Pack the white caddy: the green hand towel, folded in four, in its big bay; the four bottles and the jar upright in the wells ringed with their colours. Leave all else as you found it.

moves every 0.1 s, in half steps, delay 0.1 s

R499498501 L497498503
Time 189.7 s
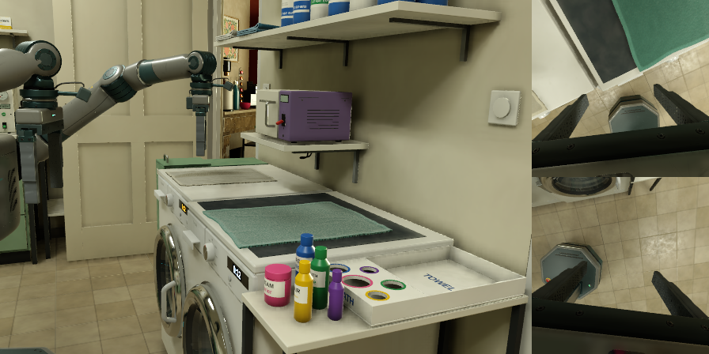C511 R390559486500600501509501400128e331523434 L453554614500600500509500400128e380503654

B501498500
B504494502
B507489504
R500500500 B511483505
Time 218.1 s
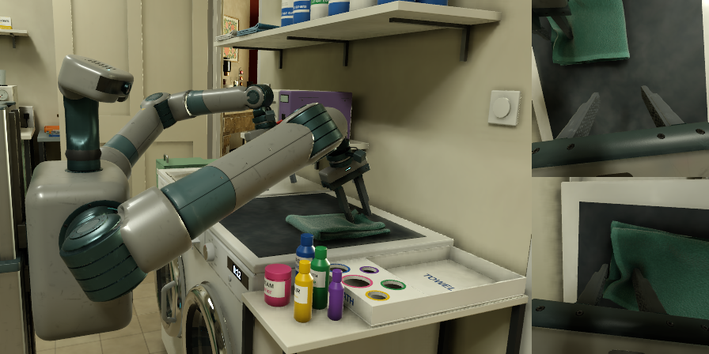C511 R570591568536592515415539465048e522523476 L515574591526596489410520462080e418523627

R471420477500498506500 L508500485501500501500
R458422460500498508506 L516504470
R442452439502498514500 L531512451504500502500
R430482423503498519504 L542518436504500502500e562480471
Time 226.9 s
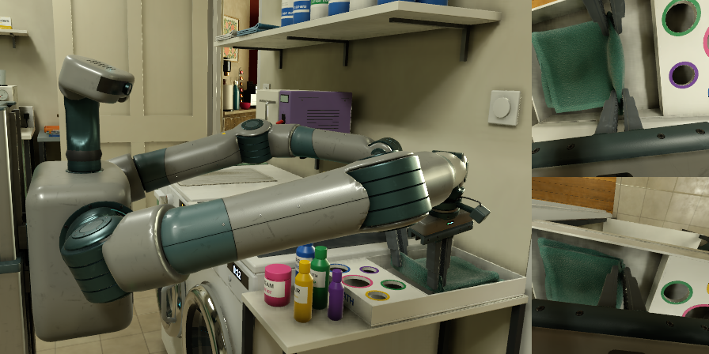C511 R597605489509598519409516462010e542534406 L585605517520598493409516462010e494537560

R496498498499500501540 L496496501499500501540
R497498500500500500540 L497496500499500501540
R499498499500500500540 L497498500500500500540
R499496501500500500527 L497498500500500500525
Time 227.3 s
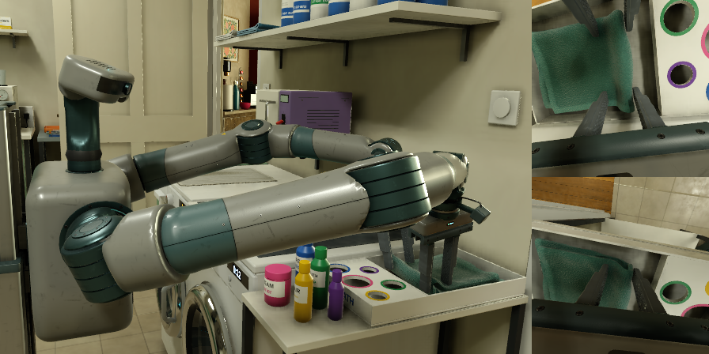C511 R596605489508598519409515462050e542535406 L585605517519598493409515462052e494537560

hold
hold
hold
hold
hold
hold
hold
hold
hold
hold
hold
hold
R497498500
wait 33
R497492500 L497494500
R496470501 L496472501
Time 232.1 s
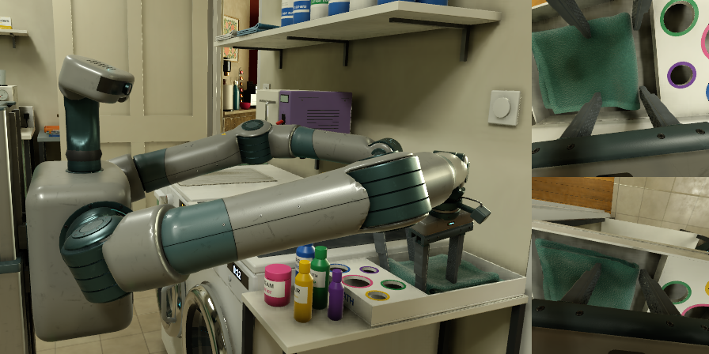C511 R596605489508598519409515462074e542535406 L585605517519598493409515462074e494537560

R496446501e494476511 L496446501
R496426501e491468514 L494426500
R494426500e491470514 L494426500
R496448498e494482511 L494448500
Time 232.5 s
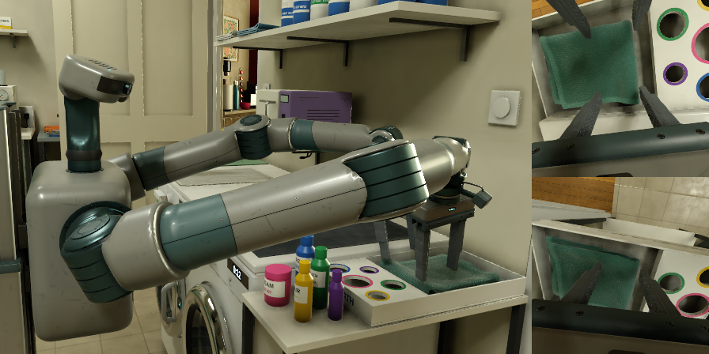C511 R596596489508598519409515462074e541531407 L584596517520598493409515462074e494534559

R497474500
R499492501
hold
L497496500
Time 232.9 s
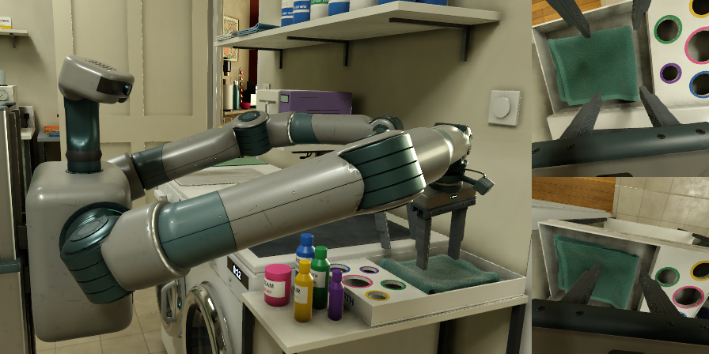C511 R596591488508598519409515462074e540528407 L584591517519598493409515462074e493531557

hold
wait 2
L497498503
R497496503 L496498504
hold
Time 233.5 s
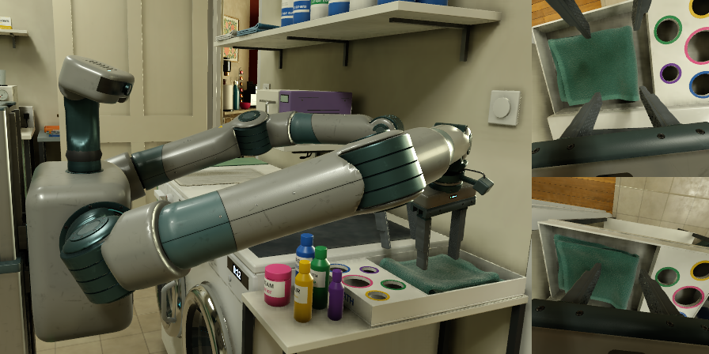C511 R596591488508598519409515462074e540528407 L584591517519598493409515462074e493531557

hold
hold
hold
R496478501 L494478500
R494456500 L494456500
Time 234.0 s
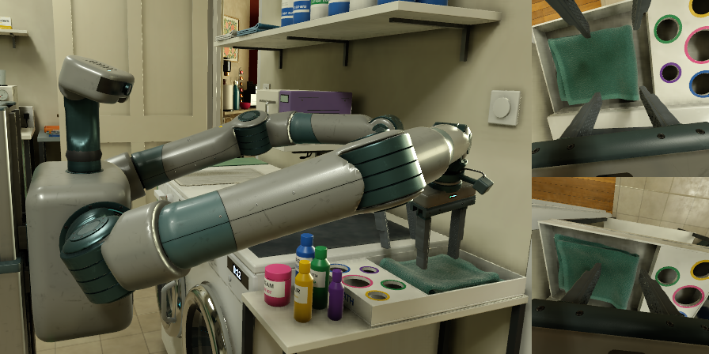C511 R596591489508598519409515462074e540528408 L584591517519598493409515462074e493531557

R492440500 L492440500e498476477
R490434498 L487438504500500500509e495474483
R485426498500498500500 L465448527497502500500e479468533
R473422497497494500493 L441456554496502498518
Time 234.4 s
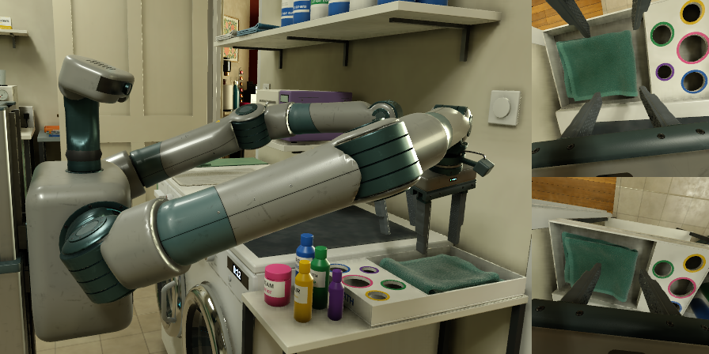C511 R595581488508598519409515462074e538524408 L583581517519598493409515462074e492527555

R438440491493486501500 L421462574492502497500
R406464488490480501492 L414462578492500497527
R385486480490474501500 L413462576492500497500e430478614
R379496477489472502495e481480458 L416462574492502497509e427480604
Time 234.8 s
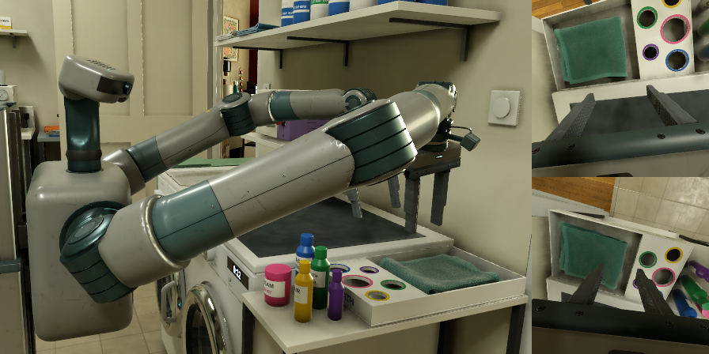C511 R584572487506599516413513453062e535518406 L570575530521597489409516462101e482520574

R377498477489472502500e481480464 L417464575490502498500e424486598
R376500480487472504494e482480471 L414464578492502500509
R376498480487472504500e484484474 L414464578492502500500
R377498477488472505495e484484479 L415462576493502498509
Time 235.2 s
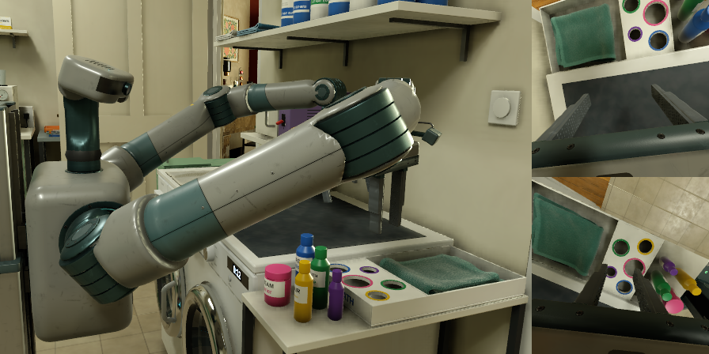C511 R562572483504599510422509438051e531514398 L555568543523596484409515462119e467517593

R377500477488472505500e484484482 L417464575492502497500
R381502478490472504496e485484486 L421466571493502498500
R393510480490476504500 L444476548494500500500
R412516483491480502500 L470488524
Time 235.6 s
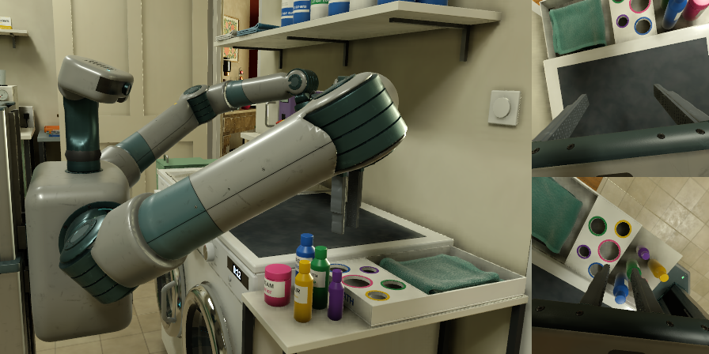C511 R541572479501600503434504425042e527510393 L541562556525594479409516462128e452517608

R444516489494488503500
R473508494497494503500
hold
hold
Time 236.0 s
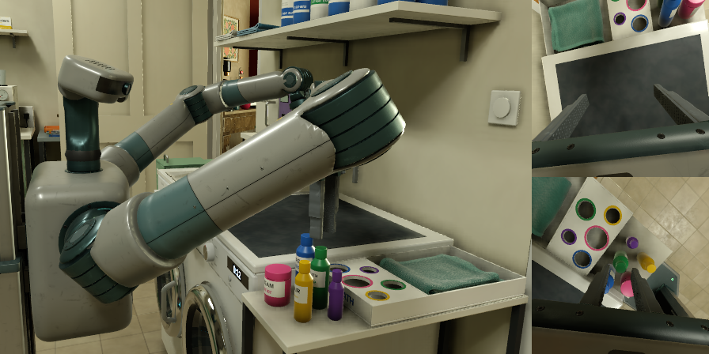C511 R532574477500600500439500421042e526509393 L539562558525594478409515462128e448517610

hold
R497514500
R497528500
R499538501
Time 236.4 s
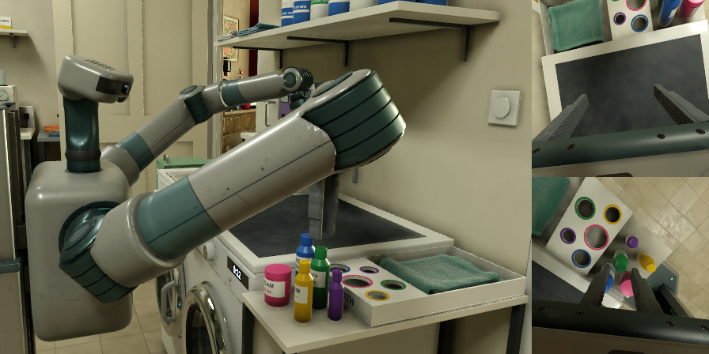C511 R532576477500600500439500421042e527510393 L539561558525594478409515462128e448517610

R500538500
R497538500e510514502
R497538500e508512500
R497526500
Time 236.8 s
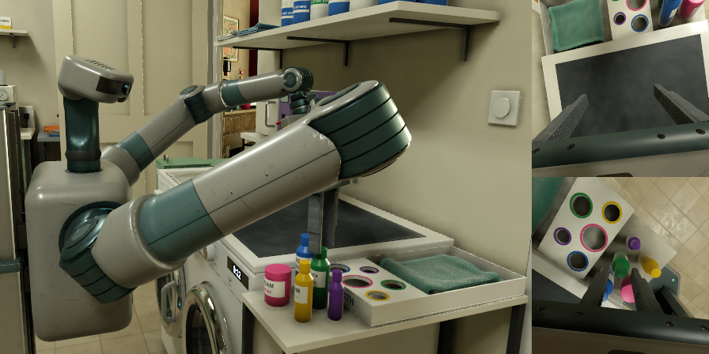C511 R532583478500600500439500421042e529513393 L539562558524594478409515462128e448517610

hold
hold
hold
R500498500500500500476
hold
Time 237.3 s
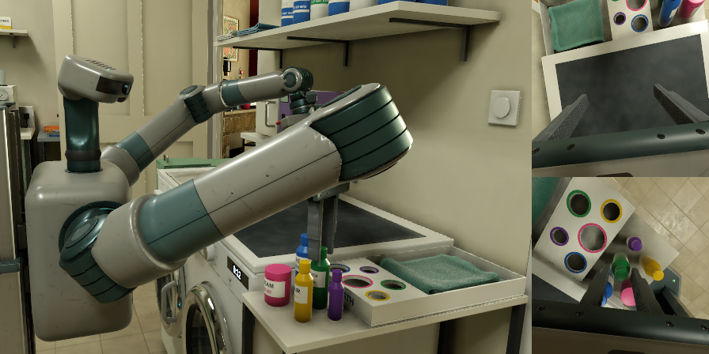C511 R532585478500600500439500421042e529514393 L539562558525594478409515462128e448517610

hold
hold
R497478500
R497444500
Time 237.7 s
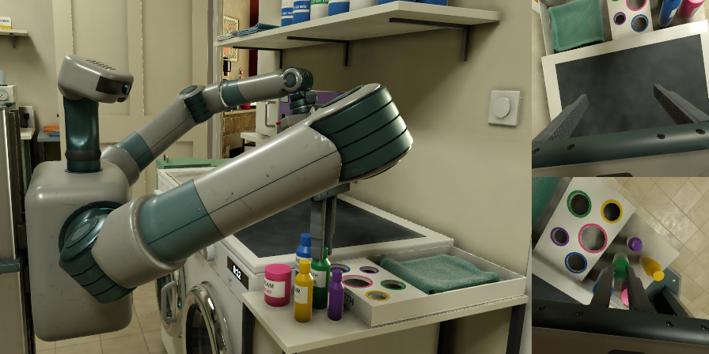C511 R532585478500600500439500421024e529514393 L539562558525594478409515462128e448517610

R506416500
R523406501e483470508
R547426504e492482515
R577456508e507500523
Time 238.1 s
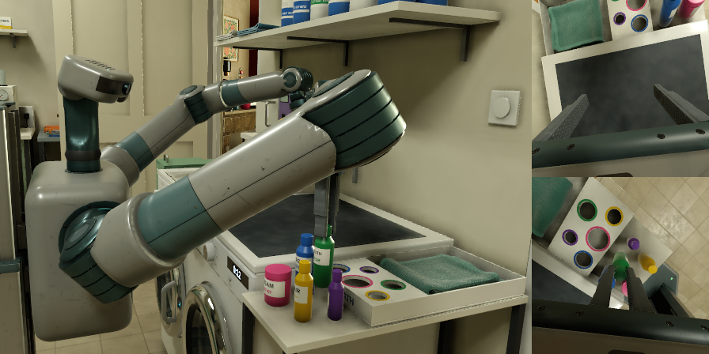C511 R536570478500600500439500421024e526509394 L539561558525594478409515462128e448517610

R600484509e520516531
R613498511e524522535
R613500511e523522541
R613500511e525522545
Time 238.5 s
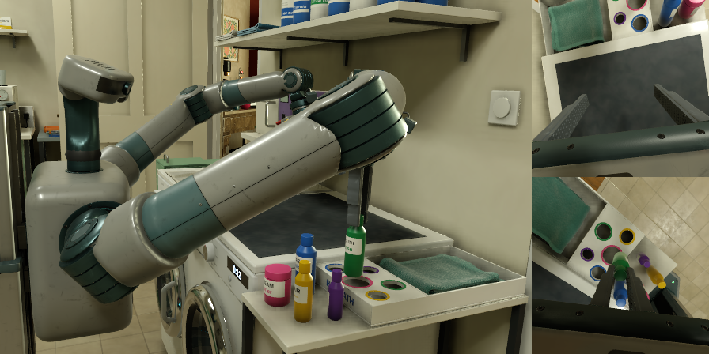C511 R552569480499600500439499421024e529511398 L539562558524594478409515462128e448517610

R599506508e523522544
R577520508
R549526504
R524518503 L499498499
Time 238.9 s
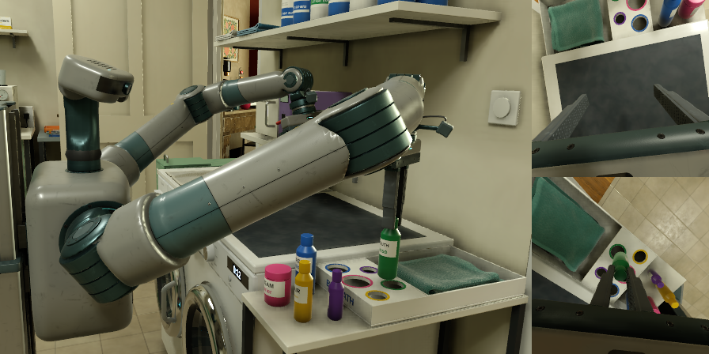C511 R569571481499600500439499421024e533514405 L539562558525594478409515462128e448517610

hold
hold
hold
hold
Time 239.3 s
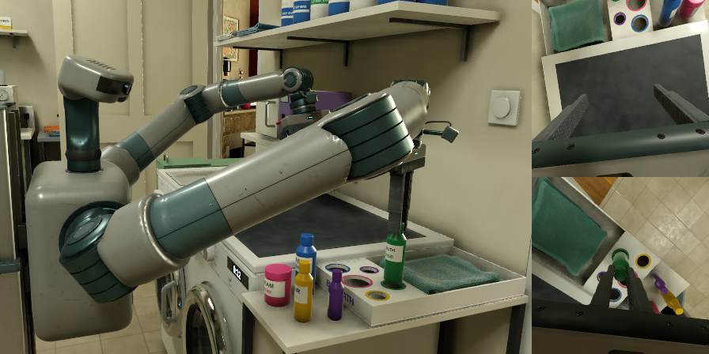C511 R571573482500600500439500421024e534516406 L539562558525594478409515462128e448517610

R499502501
R499508501
R497522500
R499534499
R499542499
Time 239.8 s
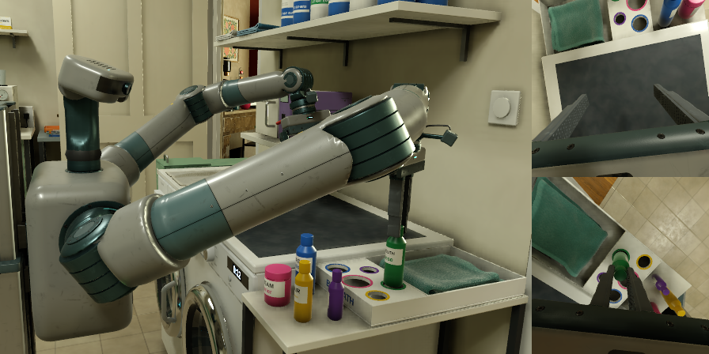C511 R571575482500600500439500421024e534517406 L539562558525594478409515462128e449517610

R497542500
R497534500
R497522500500500500511
R497510500 L497498500
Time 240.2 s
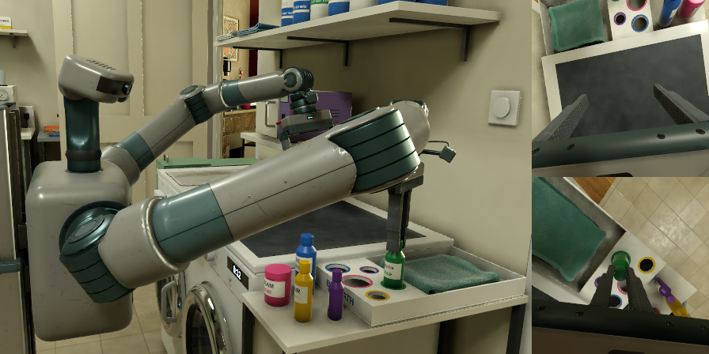C511 R571583482500600500439500421024e536521405 L539562558524594478409515462128e449517610

hold
hold
R499494499
R497466497e493484507
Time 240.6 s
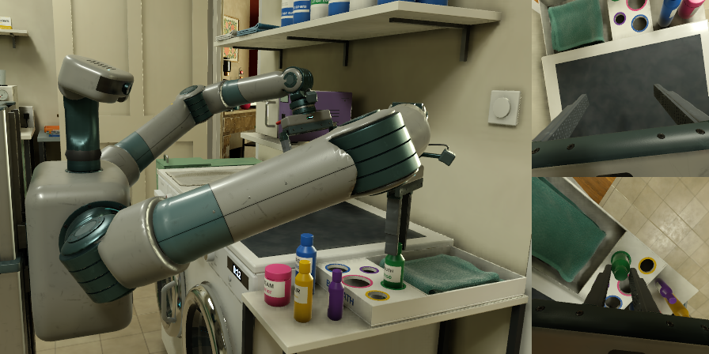C511 R571584482500600500439500421035e536521404 L539562558525594478409515462128e448517610

R489436494e486470505
R464432481e480466483
R435448467e477474459
R413472455e475482439
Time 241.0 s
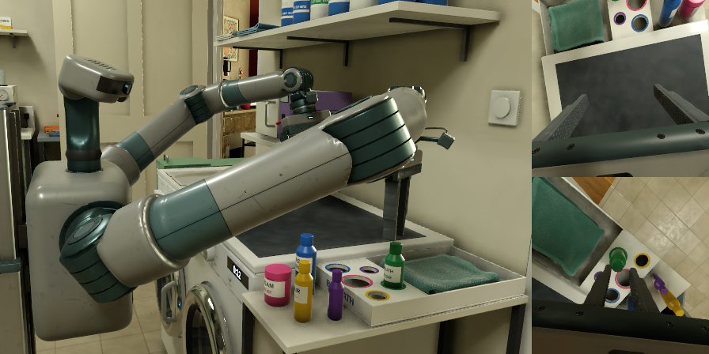C511 R567575480500600500439500421035e534517404 L539562558524594478409515462128e448517610

R402488448e475490431
R398496447e474494429
R399500448e474496432
R409512453
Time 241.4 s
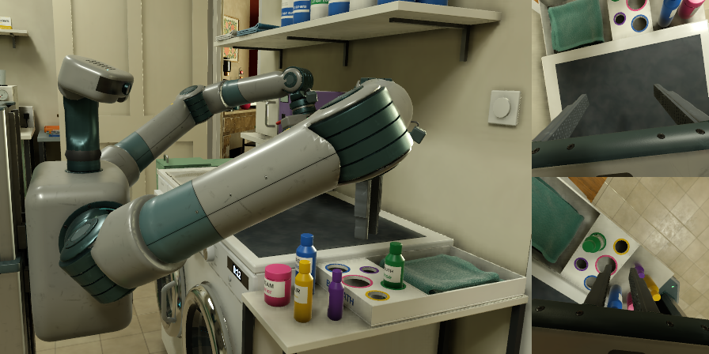C511 R551572471501600500439500421035e529514391 L539562558524594478409515462128e448517610

R421528461
R450546475
R475556487
R492544497
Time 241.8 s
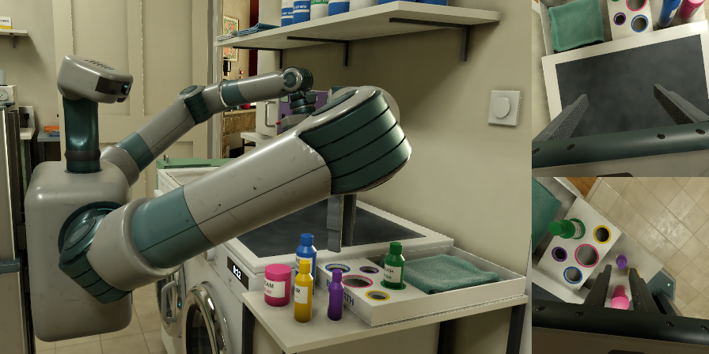C511 R539578465500600500439500421035e526515382 L539561558525594478409515462128e449517610

hold
hold
hold
hold
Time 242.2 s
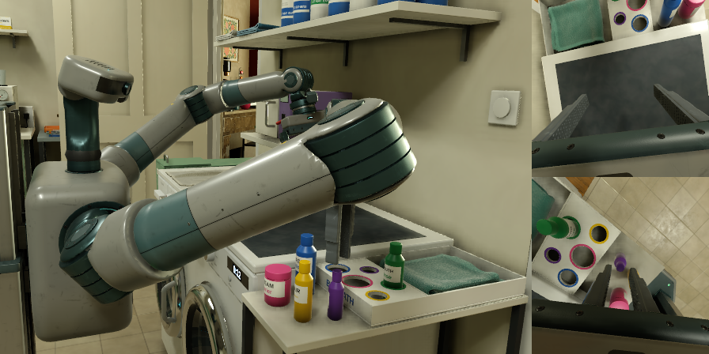C511 R538582465500600500439500421035e527518381 L539562558524594478409515462128e449517610

R500518500e503504500
R500536500
R499550501
R497550500
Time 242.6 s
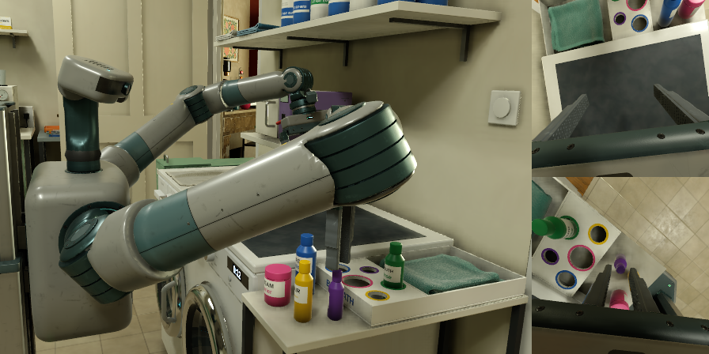C511 R538586465500600500439500421035e527518381 L539562558525594478409515462128e449517610

R497534500501500499500
R497516500
hold
hold
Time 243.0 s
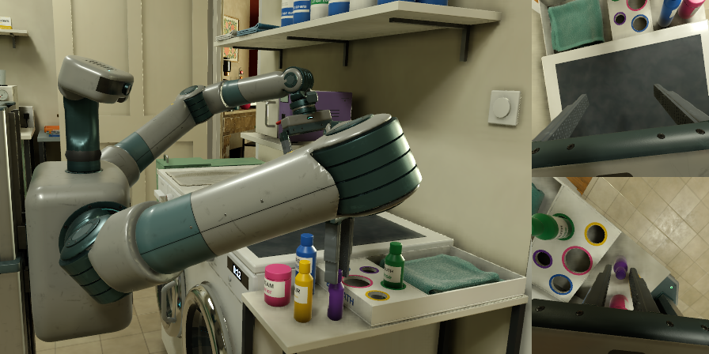C511 R538592465500600500439500421035e529522381 L539562558524594478409515462128e449517610

R500498500500500500477
hold
hold
R497498500
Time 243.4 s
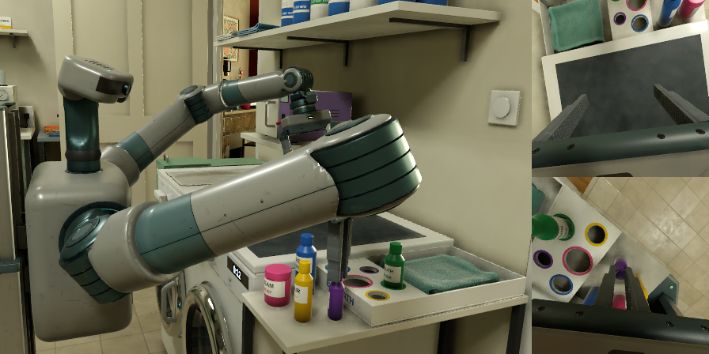C511 R538592465500600500439500421018e529522381 L539562558524594478409515462128e449517610

R497494500
R497466500
R499434501e487470506
R504412507500502500500
R510412520500508500500
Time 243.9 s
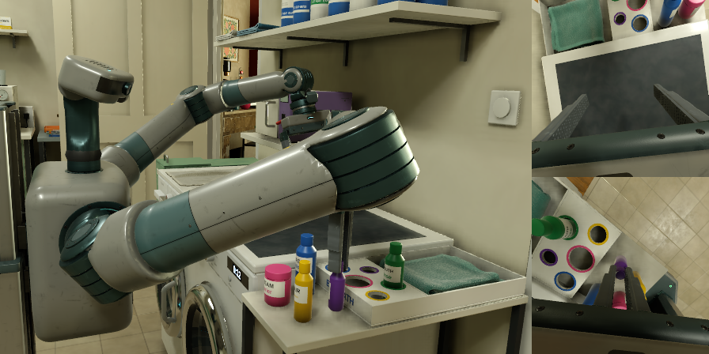C511 R539585465500600501439500421018e528520381 L539562558524595478409515462128e449517610

R526438544500518500500
R542468567499528499500
R552490582499534499500e519478593
R556498586499536499500e519482596
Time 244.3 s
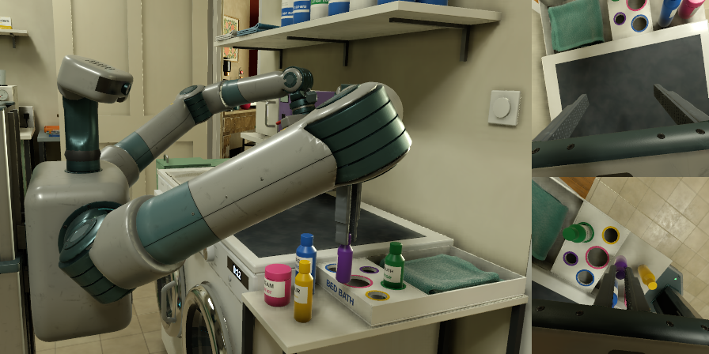C511 R545576475499600500428499430018e529513393 L539562558524595478409515462128e449517610

R558498588501536499500e518488597
R556498586501536499500
R555498588503536497500
R554502583500534497500
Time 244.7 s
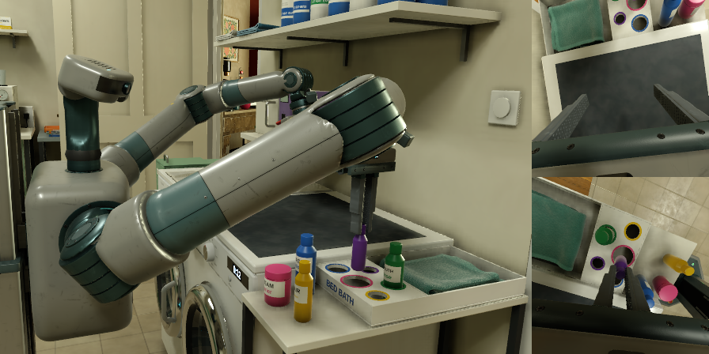C511 R555575489499600500416499446018e531511406 L539562558525594478409515462128e449517610

R543514569500528497500
R530526548501520499500
R516522523501512499500
R507510507
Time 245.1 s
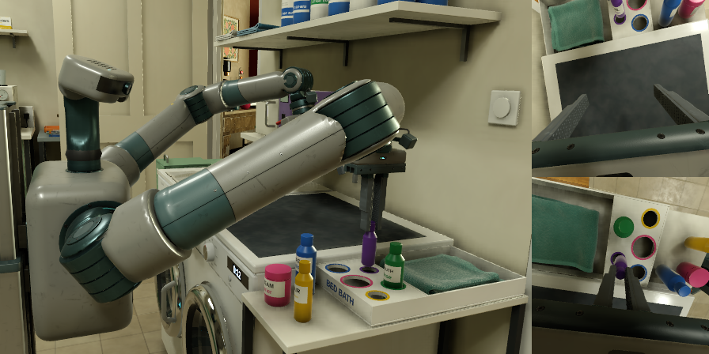C511 R562578501499600500408499460018e533512420 L539562558525594478409515462128e448517610

hold
hold
hold
hold
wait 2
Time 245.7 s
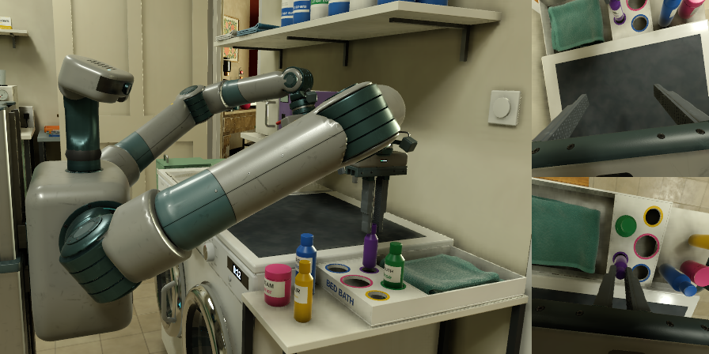C511 R563579501500600500408500461018e533513421 L539562558525594478409515462128e448517610

R499498496
hold
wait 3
R499502501
R497510503
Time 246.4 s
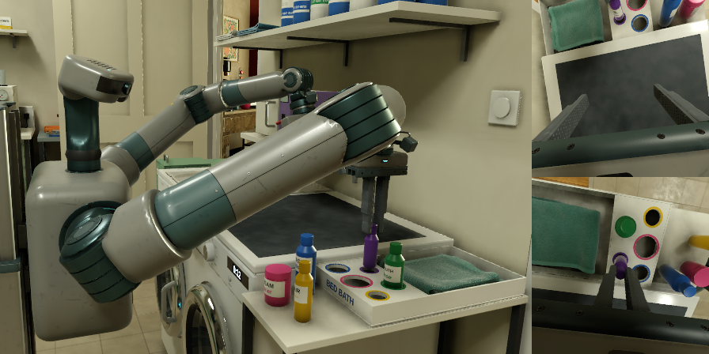C511 R563579501500600500408500461018e533513421 L539562558525594478409515462128e448517610

R497524503
R497536500
R499542499e510518502
R499542499e508516500
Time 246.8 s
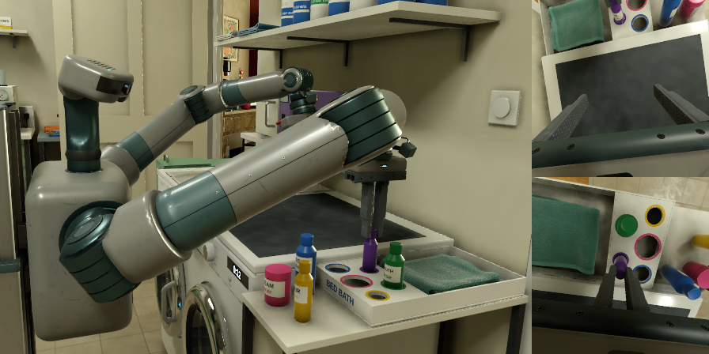C511 R563583502500600500408500461018e534515421 L539562558525594478409515462128e448517610

R499534499
R497524500501500499511
hold
hold
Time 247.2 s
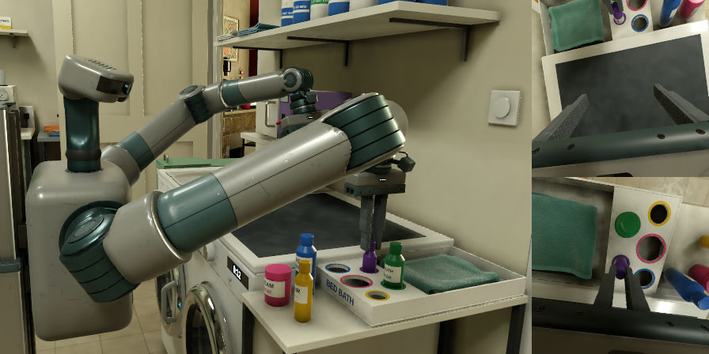C511 R563590502500600500408500461018e536517421 L539562558525594478409515462128e448517610

R499498499500500500500
R499494499
R496466498
R489436497500500500504
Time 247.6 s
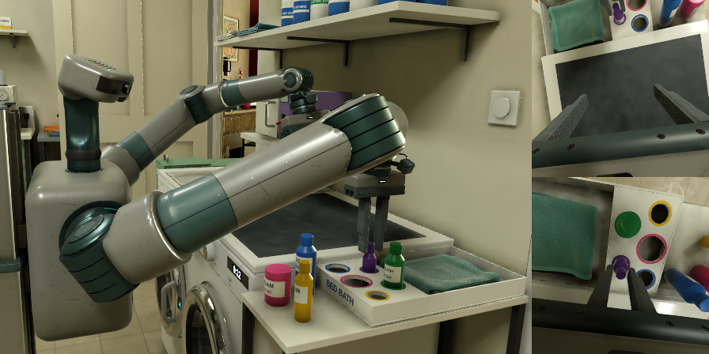C511 R563590502500600500408500461029e536517421 L539562558525594478409515462128e448517610

R462426488
R433438482500500500504
R409458474e475462466
R397472472500500500504e474462462
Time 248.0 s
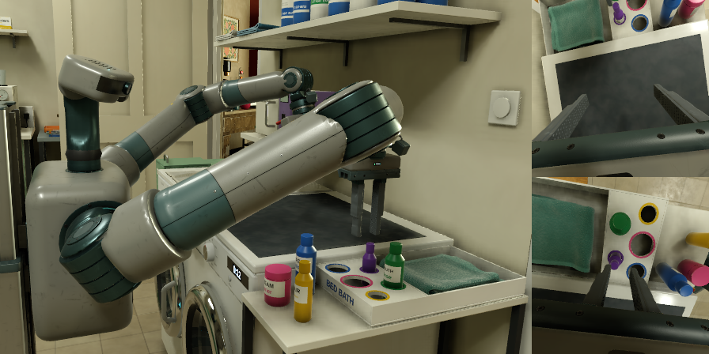C511 R557580500500600500408500461037e533512418 L539562558524594478409515462128e448517610

R391480472e474466462
R390482470499500501504e475470466
R395482471e476472470
R405484473e477476475
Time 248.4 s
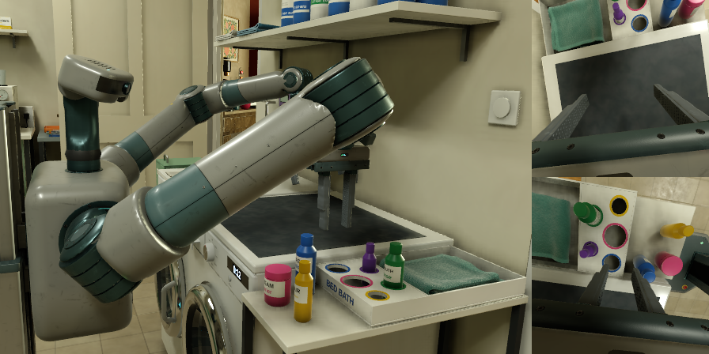C511 R539575496501600500408501461045e527505411 L539562558524594478409515462128e448517610

R434490481
hold
R490498498
hold
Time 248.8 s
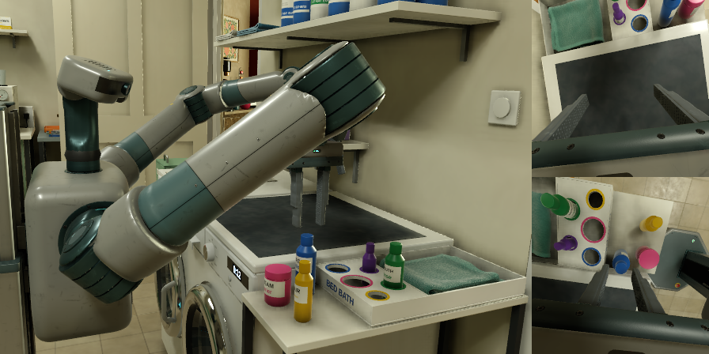C511 R526574492501600500408501461045e524501407 L539561558525594478409515462128e449517610

hold
R499516499
R499536499
R499552499
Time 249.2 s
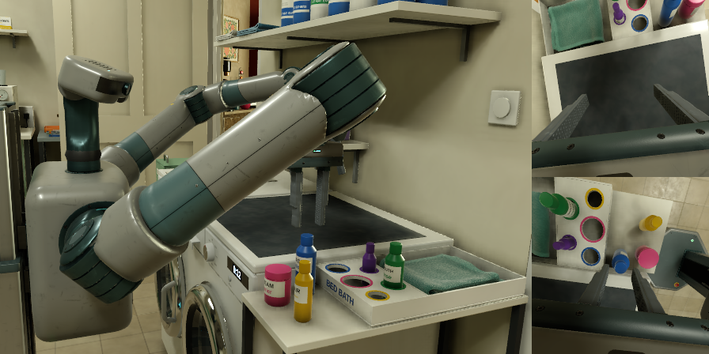C511 R526574492500600500408500461045e524501408 L539562558524594478409515462128e449517610

R499552499
R499534499
R499514499
hold
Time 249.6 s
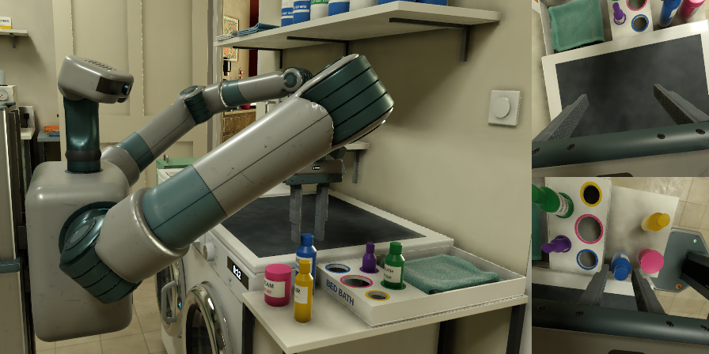C511 R526583492500600500408500461045e527505408 L539562558524594478409515462128e449517610

hold
R499500499501500499476
hold
hold
